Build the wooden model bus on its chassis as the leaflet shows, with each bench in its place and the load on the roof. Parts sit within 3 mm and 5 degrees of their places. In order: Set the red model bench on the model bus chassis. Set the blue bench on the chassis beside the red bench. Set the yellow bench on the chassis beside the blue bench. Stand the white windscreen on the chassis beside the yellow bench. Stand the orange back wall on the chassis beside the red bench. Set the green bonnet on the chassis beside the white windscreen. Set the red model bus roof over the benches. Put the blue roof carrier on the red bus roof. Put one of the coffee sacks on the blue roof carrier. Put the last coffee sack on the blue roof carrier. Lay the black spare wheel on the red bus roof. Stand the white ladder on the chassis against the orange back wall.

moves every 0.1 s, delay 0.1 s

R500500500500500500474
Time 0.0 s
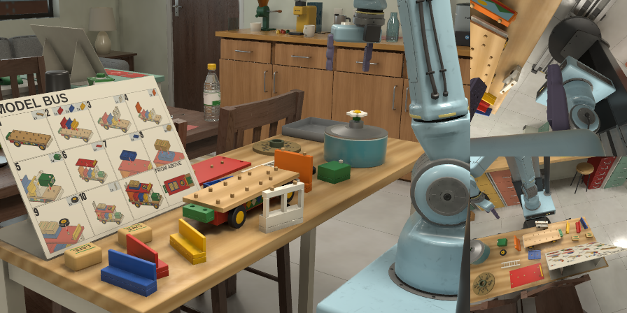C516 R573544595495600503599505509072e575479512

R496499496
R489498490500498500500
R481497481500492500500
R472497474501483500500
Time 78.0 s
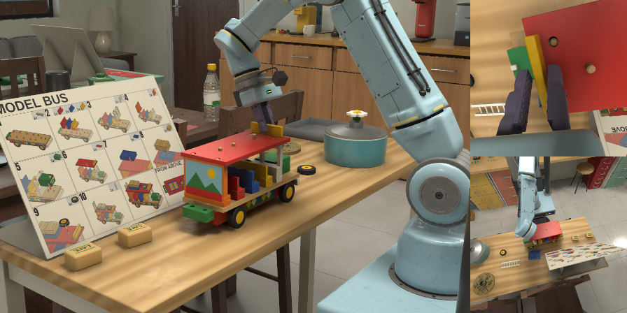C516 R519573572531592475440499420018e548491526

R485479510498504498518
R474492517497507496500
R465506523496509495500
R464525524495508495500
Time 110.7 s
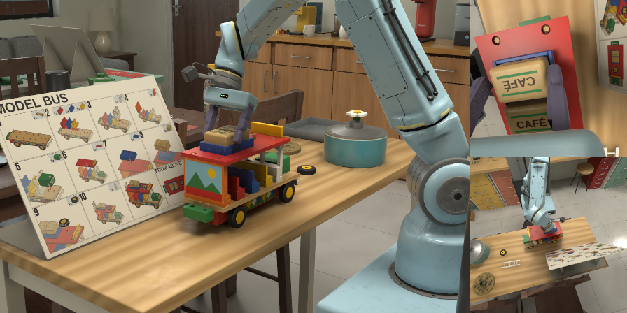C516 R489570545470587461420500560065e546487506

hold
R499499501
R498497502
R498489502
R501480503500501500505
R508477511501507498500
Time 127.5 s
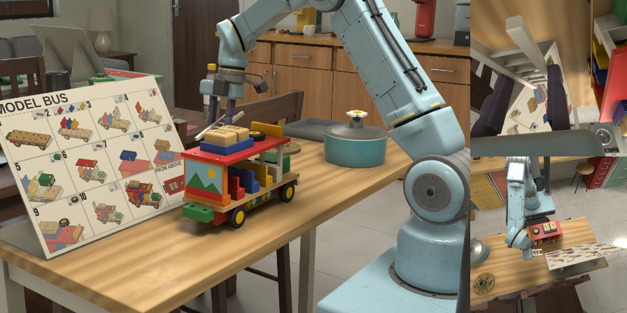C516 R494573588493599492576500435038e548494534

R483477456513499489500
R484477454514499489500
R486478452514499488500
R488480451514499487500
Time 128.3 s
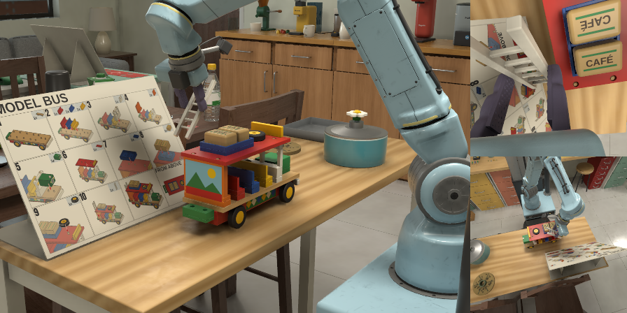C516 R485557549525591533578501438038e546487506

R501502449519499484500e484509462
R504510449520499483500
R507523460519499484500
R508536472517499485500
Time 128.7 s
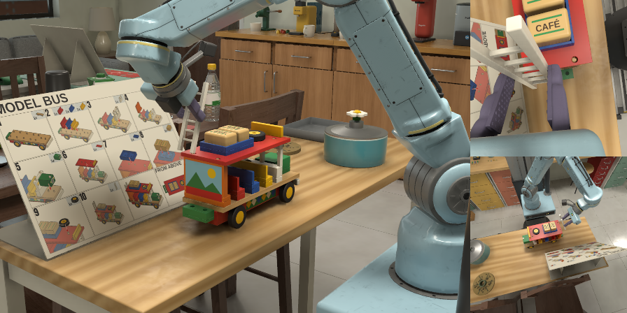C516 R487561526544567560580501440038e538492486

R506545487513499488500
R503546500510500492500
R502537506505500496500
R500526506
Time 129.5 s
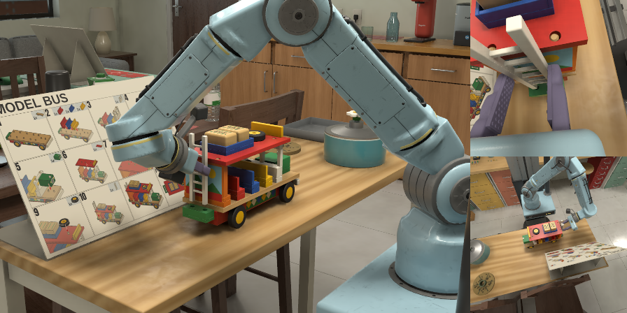C516 R489582525552550569580500440038e525504481

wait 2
R500503500501500500500
R500506499502500499500
R500505499
hold
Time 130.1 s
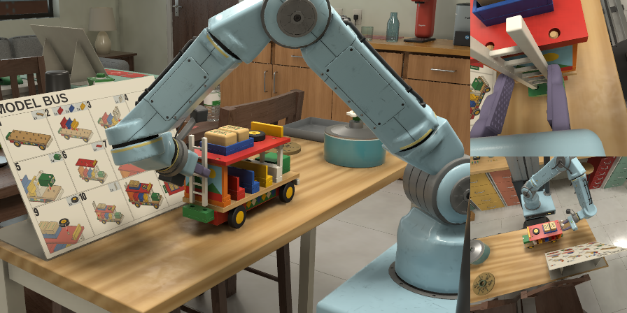C516 R489583525552549570580500440038e524505480

hold
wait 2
R500501501
R500502501
hold
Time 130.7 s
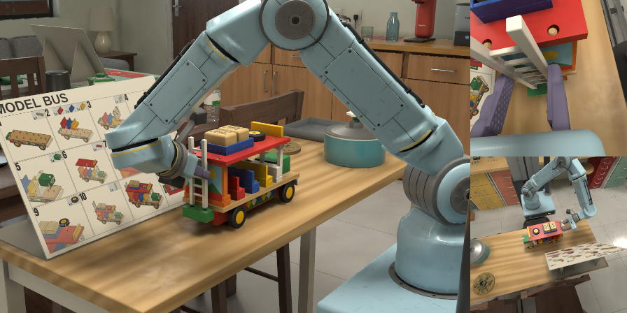C516 R489584525552549570580500440038e523505480

R500501500
R500503500
R500505500
R500506500
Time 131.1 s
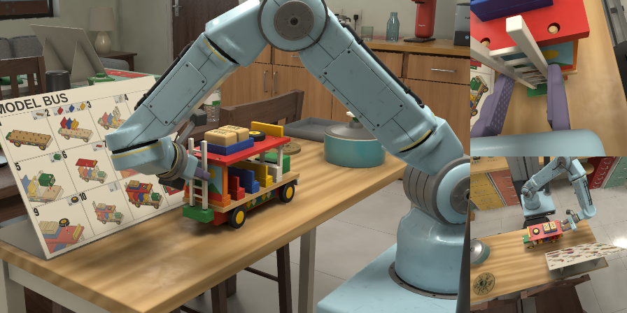C516 R489585525552549570580500440038e522506480

R500506500
R500506500
R500505500
R500505500
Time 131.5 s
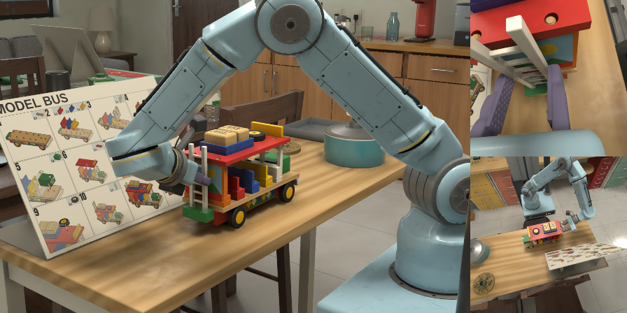C516 R489588525552549570580500440038e521507480

R500505500
hold
R500500500
hold
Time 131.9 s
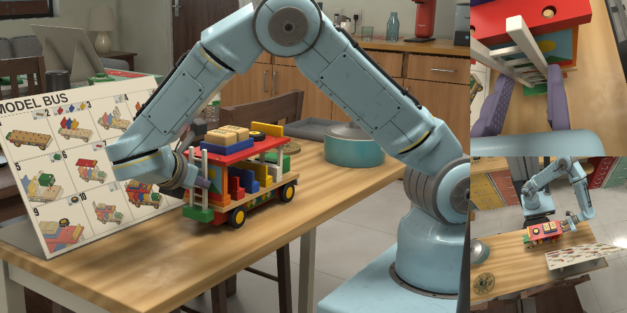C516 R489589525552548570580501440038e521508480

hold
hold
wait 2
R500500500500498500500
R500500500500496501500
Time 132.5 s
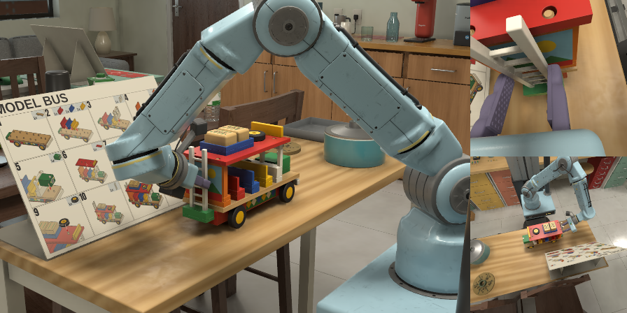C516 R489589525552548570580500440038e521507480

hold
R500500500500499500515
hold
hold
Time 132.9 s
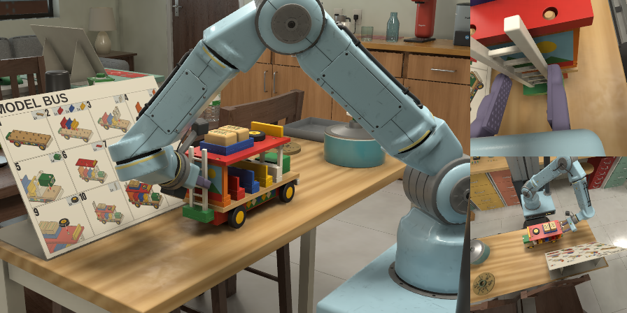C516 R489589525549549572582501443052e522507480

hold
R500500499500500500504
R502500499
R503500498500500500508
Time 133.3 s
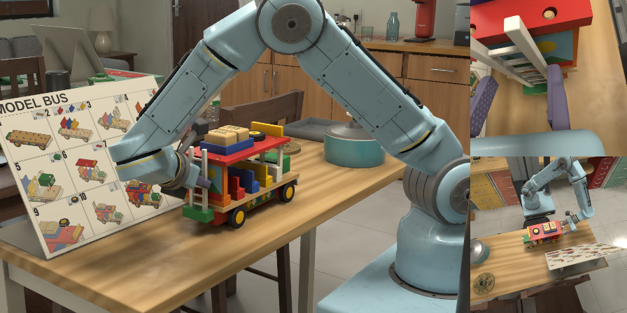C516 R489589525549549572582501443057e522506480

hold
R501500498500500500508
R496498493
R491494486
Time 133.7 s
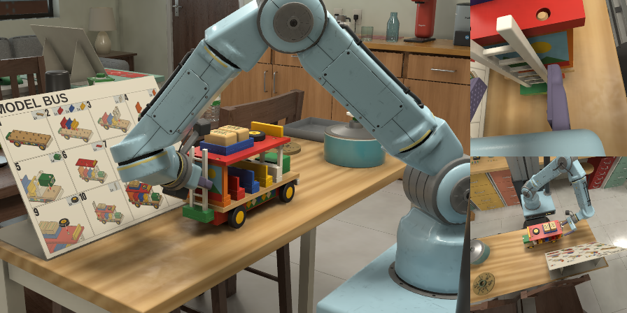C516 R490589524549549572582501443072e522506479

R488485481
R489475479
R493466481
R498462486
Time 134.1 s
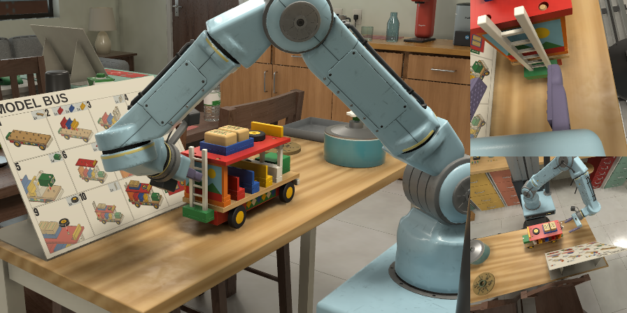C516 R485580515549549572582501443072e524506476

R502461491
R504461493
R507461495
R508463496
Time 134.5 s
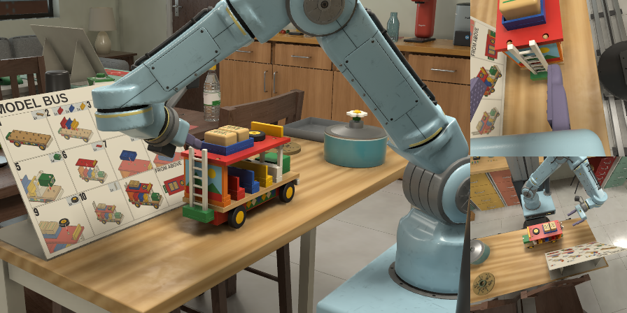C516 R487561511549549572582501443072e534498474

R507470497
R505477498
R503488499
R501496500
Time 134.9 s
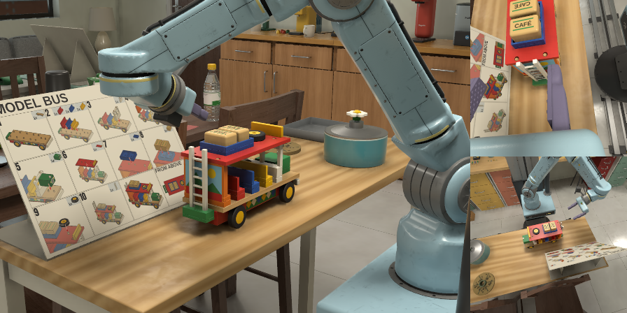C516 R489551510549549572582501443072e539494475

hold
hold
hold
hold
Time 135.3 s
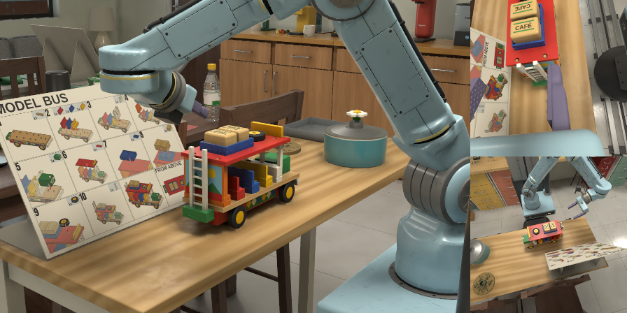C516 R489551510549549572582501443072e539494475

hold
hold
hold
hold
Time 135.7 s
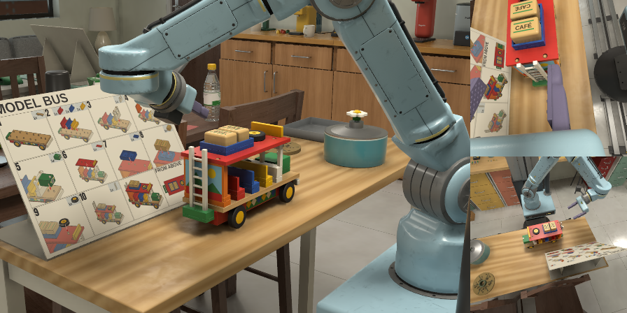C516 R489551510549549572582501443072e539494475

done
